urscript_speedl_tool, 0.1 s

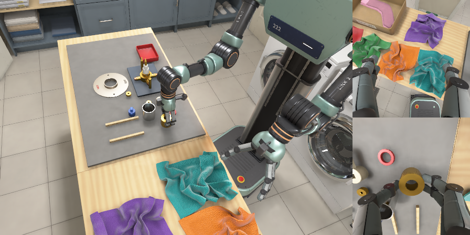R 21 871 693, 0 100 0, 36 0 -93, 41, tips 0 -30 145, 12 29 146, -12 29 146. L 241 654 325, -45 82 -36, -62 0 79, 126, tips 0 75 145, 12 -74 147, -12 -74 147. Base. Camera 933, 6 78 62, 100 -7 0

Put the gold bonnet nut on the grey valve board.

speedl(in_tool([0.001, 0.000, 0.004, 0.00, 0.00, 0.00]), a=5) # right
rq_move(200) # right
set_thumb([0.000, 0.000, 0.000]) # right
set_index([0.000, 0.000, 0.000]) # right
set_middle([0.000, -0.010, -0.014]) # right
speedl(in_tool([0.000, 0.000, 0.000, 0.00, 0.00, 0.00]), a=5) # left
rq_move(0) # left
set_thumb([0.000, 0.000, 0.000]) # left
set_index([0.000, 0.000, 0.000]) # left
set_middle([0.000, 0.000, 0.000]) # left
set_base([0.000, 0.000, 0.00])
